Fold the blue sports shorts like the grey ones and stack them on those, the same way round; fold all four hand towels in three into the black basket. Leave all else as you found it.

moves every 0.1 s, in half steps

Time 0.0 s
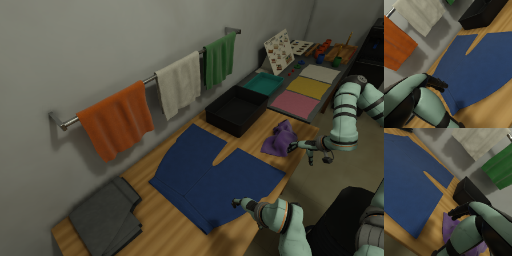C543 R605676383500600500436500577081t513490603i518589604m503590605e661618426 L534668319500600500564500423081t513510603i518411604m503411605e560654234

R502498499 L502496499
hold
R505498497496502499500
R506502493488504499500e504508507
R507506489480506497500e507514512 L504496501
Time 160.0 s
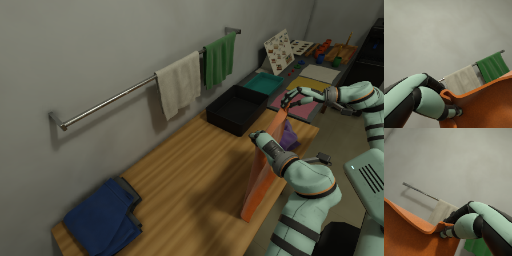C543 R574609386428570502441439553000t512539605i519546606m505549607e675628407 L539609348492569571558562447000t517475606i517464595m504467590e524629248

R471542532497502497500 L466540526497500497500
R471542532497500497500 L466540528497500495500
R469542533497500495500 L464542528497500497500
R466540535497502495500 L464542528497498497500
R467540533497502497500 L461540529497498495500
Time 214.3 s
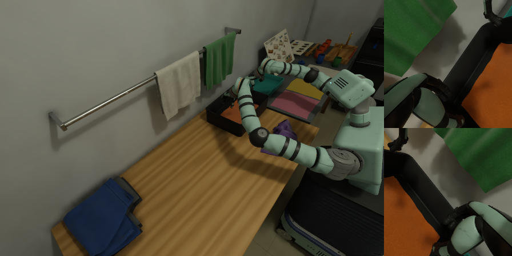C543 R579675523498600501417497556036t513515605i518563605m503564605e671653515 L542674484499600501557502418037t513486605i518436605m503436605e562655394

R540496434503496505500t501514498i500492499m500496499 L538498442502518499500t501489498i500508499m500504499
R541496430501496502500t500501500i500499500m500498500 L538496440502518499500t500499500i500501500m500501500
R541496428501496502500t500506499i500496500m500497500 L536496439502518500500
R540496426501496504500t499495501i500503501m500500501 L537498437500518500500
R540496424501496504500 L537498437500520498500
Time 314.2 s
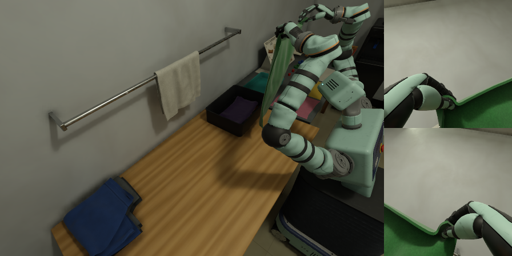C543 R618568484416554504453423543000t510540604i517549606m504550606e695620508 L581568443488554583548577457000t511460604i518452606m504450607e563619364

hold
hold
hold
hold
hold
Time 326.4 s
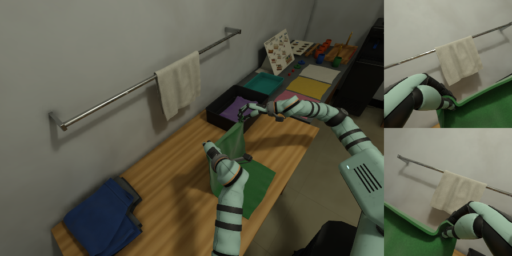C543 R544644414435575491435451559000t510540604i517548606m504550606e654654418 L507643373503576565564549441000t511460604i518453606m504450607e513655264

R479532524497502495500e477520500 L478534523497498497500e500514525
R477536527e477522500 L475536527497498497500e501514527
R477536527499500498500 L477534527496500499500
R477538527497500495500 L475536525496500499500
R477536527497502495500 L475538525497498497500
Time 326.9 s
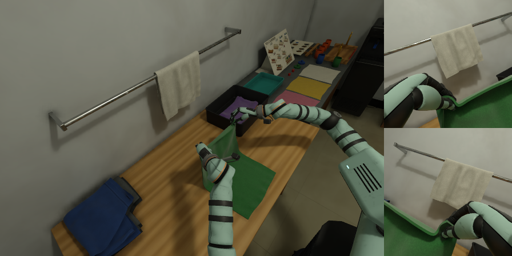C543 R537654421438578490434455560000t510540604i517548606m504550606e649659418 L500654381505578562566545439000t511460604i518453606m504450607e513659270

R475536525499502496500 L475538525497498497500
R477538527499502496500 L475536527497500497500
R476538529497502495500 L474536528496500499500
R472536530497500497500 L472538530496498499500
R469538531499500496500 L467538531497498497500
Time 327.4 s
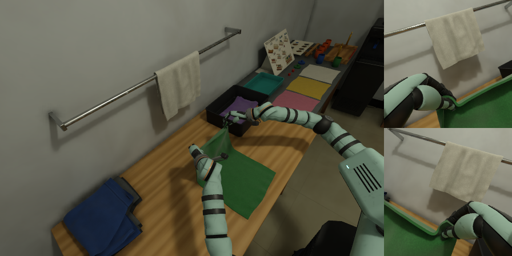C543 R529666429441580488432460562000t510540604i517548606m504550606e642664416 L492666389507580559567540438000t511460604i518453606m504450607e515664278

R469538533499502496500 L467538531497498497500
R471538532497502495500 L470536529497498497500
R477538527497502495500 L475536527497498497500
R480538522499502496500 L480538522496500499500
R488538514499502496500 L489538512494500499500
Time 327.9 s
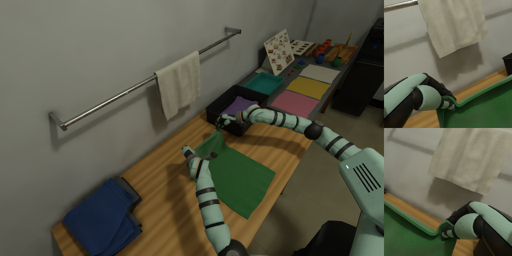C543 R521678438445583486431465563000t510540604i517548606m504550606e632668413 L484678397509582556569536437000t511460604i518453606m504450607e518668289

R499538504497502495500 L500538502494498499500
R513540491498502493500 L513540491494498499500
R524540479498502491500 L524540479493498496500
R532538473498502491500 L530538473491498496500e489512477
R535536470496500491500e528508511 L533536469491498496500e490508475
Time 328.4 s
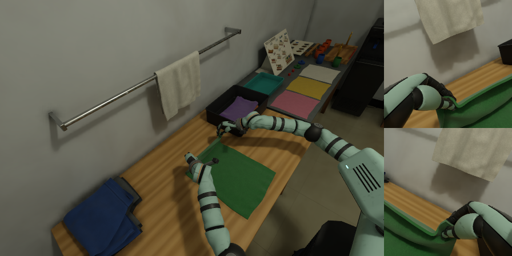C543 R524690435450586485430471565000t509541604i517549606m504550606e635673414 L488690395511585551571529436000t511460604i518453606m504450607e517672286

R537532470496500491500 L535532468491500496500
R539526469494500490500 L538526466491500494500
R540524467492500490500 L538526464491500494500
R540522465494500490500 L538522464489500493500
R540524465494500490500 L538522464489500493500
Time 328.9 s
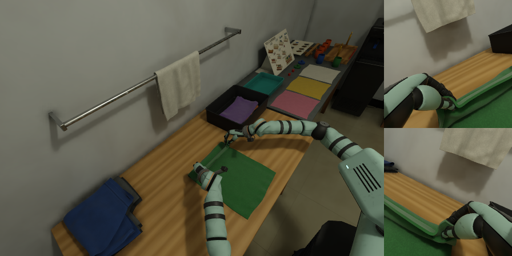C543 R534699426457588481428480566000t509541604i517549606m504550606e645674417 L498699386515589544572520434000t510460604i518453606m504450607e514674277

R538522466494500490500 L538522464491500494500
R537520468494500490500 L536520466491500494500
R534516472496500491500 L531516469491500494500
R527512476496500491500 L525512475493500494500
R519508484 L517508482495500497500
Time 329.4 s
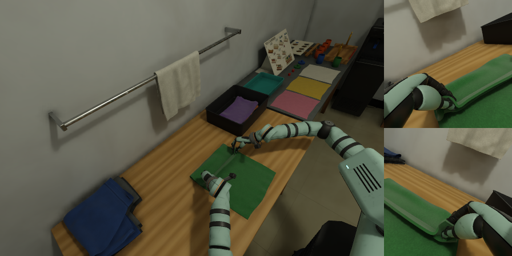C543 R543704419463590478427487567000t509541604i517548606m504550606e651674419 L506704378519590538573513433000t510460604i518453606m504450607e513675271

R510502492 L509502490
hold
R504496499
hold
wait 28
Rt508529484i499480490m500489494 L503496497t507469483i498520490m500513493
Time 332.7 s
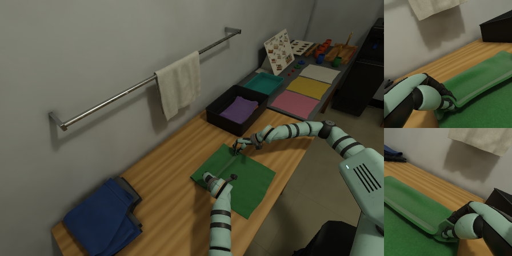C543 R544706417465591476427489567000t509541604i517548606m504551606e652674419 L508705377521591537573511433000t510460604i518453606m504450607e513675270

R505494497t505514494i500492496m500498498 Lt504485494i499508496m499503497
R505494497499500498500t503486502i500513501m500513500 L503496495498500500500t502512501i500486501m499486499
R505496497t503468501i499522500m500523499 L503494495497500497500t502533501i499473500m499481499
R505494497501500496500t504462500i499524500m500522499 L503494495496500499500t504533500i499473499m500476498
R505494497t501472499i500518499 L505494495498500501500t501528498m500484499
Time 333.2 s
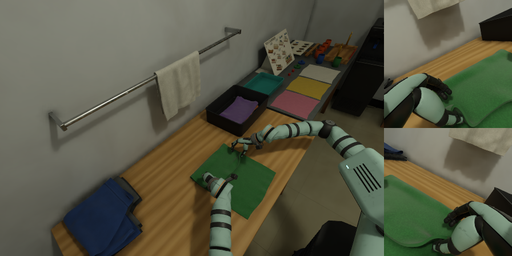C543 R545705417467591476426491567048t513511606i518571606m503573605e652673419 L508705376521591535573509433047t513488606i518428605m504428605e513674270

R505494495501500496500i500508499m500505499 L503494495495500503500t500513498i500493499m500492499
R505496495501500494500t499496499m500501500 L503496495494500500500
R505494497501500494500 L505494495496500501500
R505494497503500495500 L503494497495498503500i500501500
R503494497 L503494497496498501500
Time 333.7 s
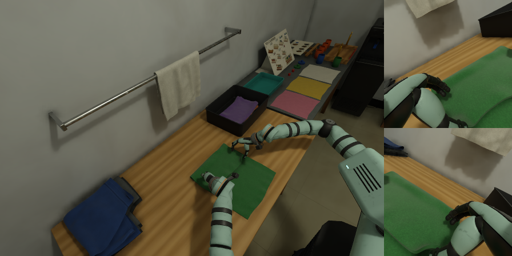C543 R546705416471593478426493567060t512503604i518576605m503576605e651672419 L509705375519593530574506433060t513497604i518424605m504424605e513673271

R503494497501500494500 L503494497496500501500
R503494497 L503492497495500503500
R503490497503502497500 L503490497495500503500
R502486499503502495500 L502486499493500502500
R502482499504500491500 L502482499491500502500
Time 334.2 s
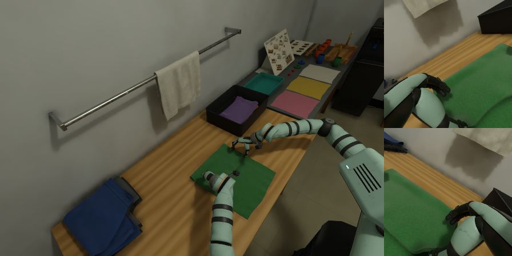C543 R547703416476595480426496568060t512503604i518576605m503576605e649670419 L509703375518595525574504433060t513497604i518425605m504424605e513671273

R500474498507500489500 L502474499490500506500
R501468496509500490500 L500468498490500508500
R501464496509500490500 L502464499490500508500
R500464498509500490500 L502464499488500507500
R500468500507500487500 L502470499486500507500
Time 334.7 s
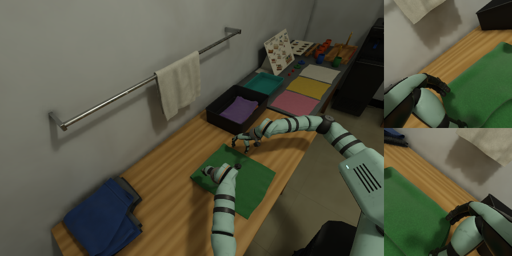C543 R547695416486598487426498567060t512503604i518576605m503576605e645664417 L509695374512598515574501432060t513497604i518425605m504424605e514664277

R500474498505500487500 L502476500488500507500
R500484498504500493500 L500482500
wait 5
R500496498
hold
hold
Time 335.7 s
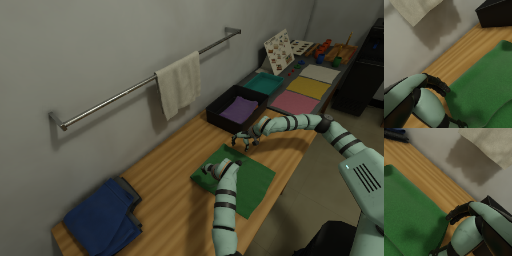C543 R547693417491599490426500567060t512503604i518576605m503576605e642661416 L508693374509599511574500432060t513497604i518425605m504424605e515661280

R511496490502498500500t500504500i500497500m500497500 L511498490498500501500t500496500i500504500m500503500
R521498481502498499500t500506500i500491500m500492500 L520498480497502503500t500494500i500507500m500509500
R532498473505496495500t500506500i500489500m500489500 L528496470495506505500t500494500m500511500
R540496465506492493500t500505500i500495500m500495500 L536498464495508505500t500494500i500506500m500505500
R545498462506492493500t500505500i500496500m500496500 L542498459495508505500t500495500i500505500m500504500
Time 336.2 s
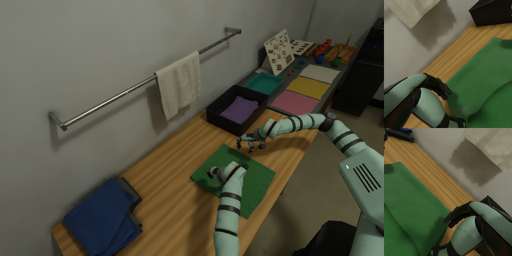C543 R553693411494600493424500565044t512509604i518566605m503567605e647659417 L514693369506600508571501430046t513491604i518432605m504433605e514660275

R546500458508492494500t500505500 L544500458492508506500t500495500
R546502458508492494500t501506500i500495500m500497500 L546502458492508506500t500493500i500504500m500503500
R547502461506492493500t500501500i500499500m500499500 L546502458492508506500t500499500i500501500m500501500
R545502462505492495500t500501500 L546504458495508505500t500495500i500504500m500502500
R545504462505492497500t500499500i500502500 L546506456497506503500t500501500i500499500m500499500
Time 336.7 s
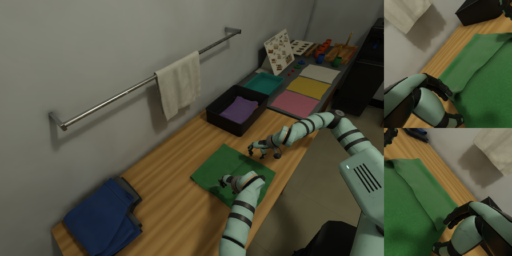C543 R565694402498600499419499559037t513515604i518563605m503564605e654657418 L525694358501600502566501425036t513485604i518436605m504436605e513657269

R545510462502494499500 L546510456499504504500m500499500
R545516462502496500500 L546516456501504502500
R544522464501496502500 L546522458502504500500
R541526467501496502500 L543526460502504500500
R537530470501496502500 L538530464501504502500
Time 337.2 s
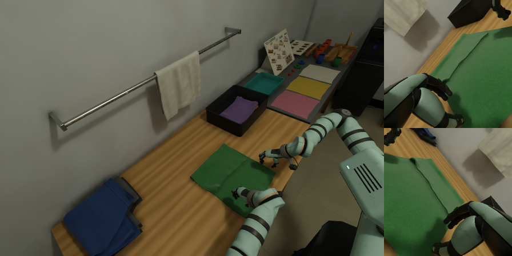C543 R578700391496600503416496555038t513514604i518565605m503564605e661657419 L538700345497600504562505422038t513486604i518435605m504435605e513657263

R532534473501498502500 L533534469501504502500
R524540479501498502500 L524538477
R516542486e501522502 L516542486502500500500
R509536490500500502500e496518501 L508536494
R503526495 L503526497e499516504
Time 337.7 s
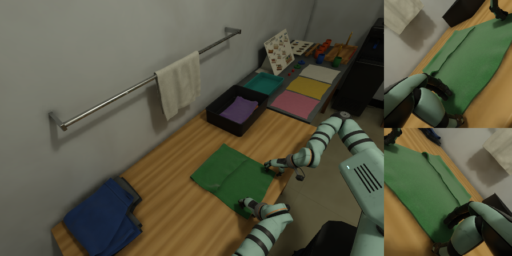C543 R583711386494600504416493553038t513514604i518565605m503564605e663662420 L544711340496600506561507421038t513486604i518435605m504435605e512663262

R500512498500500500500 L502512499
hold
hold
hold
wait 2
L498498500
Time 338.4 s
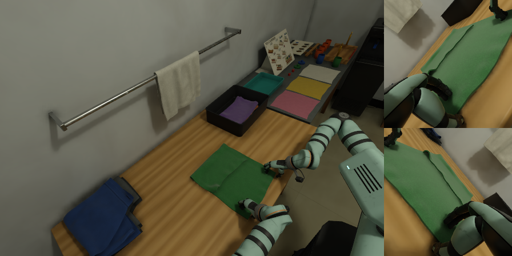C543 R583713386494600503416493553038t513514604i518565605m503564605e663663420 L544713340496600506561507421038t513486604i518435605m504435605e512663262

hold
Rt500500501 L500498500t499500500
hold
hold
R500500500t500505500i500495500m500495500 L500498502t500495500i500504500m500504500
R498500501t500506500
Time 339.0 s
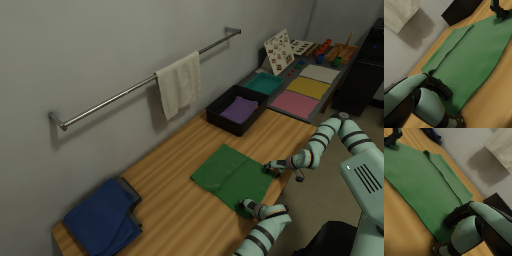C543 R583712386494600503416493553037t513514605i518564605m503564605e663663420 L544713341496600505561507421037t513486604i518436605m504436605e512664262

R495500503i500495500m500495500 L497498503i500504500m500504500
Rt500506499i500495500m500495500 L497498503t500496500i500504500m500504500
R498500501t500506499i500495500m500495500 L497498503t500496500i500504500m500504500
R495500503t500506500i500495500m500495500 Li500504500m500504500
Ri500494500m500495500 L500498502t500496500i500504500m500504500
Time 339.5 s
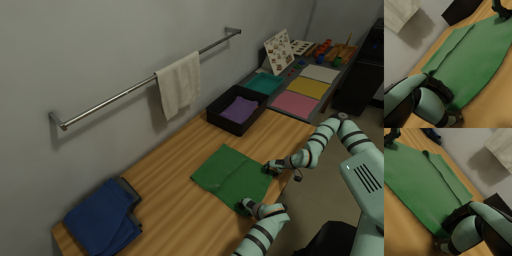C543 R582713387494600503416493553021t513522605i518555605m503555605e663663420 L543713342496600506561507421024t513479604i518443605m504443605e512664262

R498500501t500504500i500495500m500495500 L500498502t500496500i500504500m500504500
R498500501t500505500i500494500m500495500 L500498502t500496500i500504500m500504500
R498500501t500506500i500494500m500495500 L499498504t500496500i500504500m500504500
R498500501t500506500i500494500m500495500 L499498504t499496500i500504500m500504500
R498500501t500506500i500493500m500495500 L500498502t499496500i500504500m500504500
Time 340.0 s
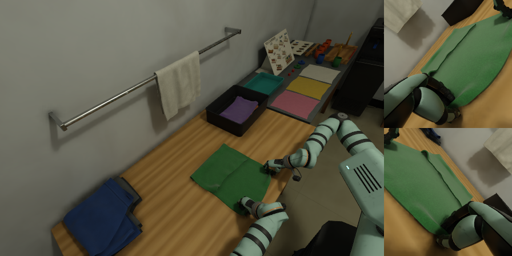C543 R581712388494600504416493553007t513528605i518548606m503549605e662663420 L542713343496600506561507421013t513474605i518449605m504448605e512664263

R498500501t500506499i500493499m500495500 L500498502t500495500i500504500m500504500
R498502501t500506499i500492498m500495500 L500498502t500495500i500504500m500504500
R498502501t500507499i500492498m500494500 L498498501t500495500i500504500m500505500
R498500501t500503499i500497499 L497498503t500495500i500505500m500505500
R498502501t501511497i499493498m500497499 Lt500494500i500505500m500505500
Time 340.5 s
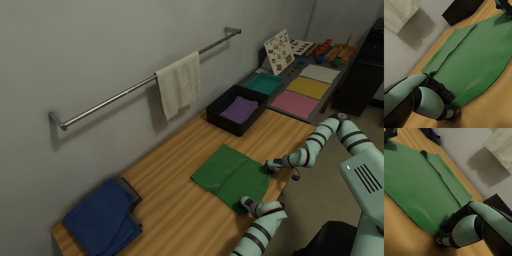C543 R580712388494600504416493553003t513528606i518544606m503544606e662663420 L541713344496600506561507421005t513470605i518453606m504453606e512664263

R498502501t502523491i498485494m500494496 L500500502t500495499i500506499m500506499
Rt504533484i497478489m501491494 L500500502t500497499i500507499m500506500
Rt505535482i498478488m501489494 Lm500507499
Lt500488497m500503498
Rm499489494 Lt502475491i498511495m500506495
Lt504464484i498518491m501509494
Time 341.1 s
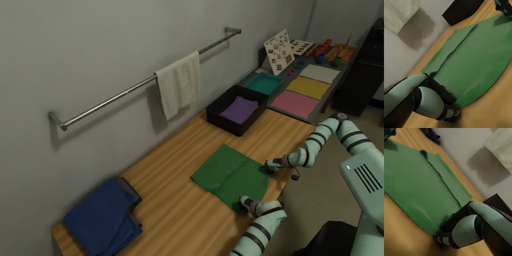C543 R580712389494600504416493554001t513530605i518543606m506544606e661664420 L541713344496600506561507421002t513471606i517457606m503456606e512664263

Lt504463481i498520489m501511494
hold
Li499521489
hold
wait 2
R498490500 L500490500
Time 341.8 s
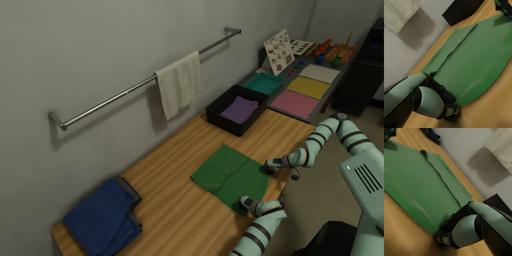C543 R580712389494600504416493554001t513530605i518543606m506544606e661664420 L541713344496600506561507421001t513470606i517456606m506456606e512664263

R498478501 L498478501
R495464505 L493462504
R492452508 L490452506
R487448511 L487446511
R481448516499500498500 L481446516498500500500
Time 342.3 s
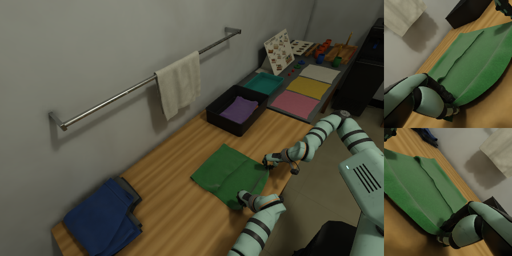C543 R578704390494600504416493553001t513530605i518543606m506544606e661659419 L539704346496600506561507421001t513470606i517456606m506457606e512658263

R476452523 L474450520496500499500
R471456526499500498500 L471452526
R471462526499500498500 L468456529499500498500
R468466527499500498500 L466462528497500497500
R465470530499500496500 L465468530497500497500
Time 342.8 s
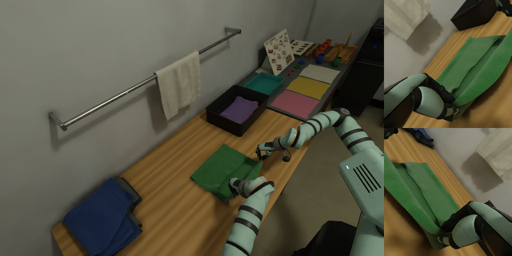C543 R569692398497600501416497554001t513530605i518543606m506544606e657655418 L530691354498600502561503421001t513470606i517456606m506457606e514654266

R465474532499500496500 L462474534497500497500
R462478536497500495500 L458476537497500497500
R459480537497500495500 L458480537497500497500
R460486535499500498500 L458486537497500497500
R460492535499500498500 L457492539496500499500
